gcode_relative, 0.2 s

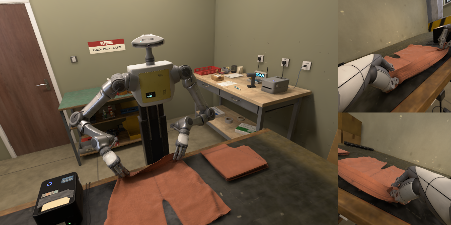R 497 -336 48, 28 38 -88, 95 5 32, 0, tips 19 52 132, 27 62 137, 5 58 135, -12 52 132. L 499 -27 48, 18 -44 -88, -90 29 -32, 0, tips 19 -52 131, 27 -64 137, 6 -58 135, -11 -53 131. Base. Camera 1349 -341 768, -86 30 -42, 36 93 -8

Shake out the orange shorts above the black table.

T1 G91 G1 X10.4 Y1.3 Z12.9 A0.4 B0.4 C0.0 S0.0
T2 G91 G1 X10.8 Y1.6 Z14.0 A0.3 B0.5 C-1.0 S0.0
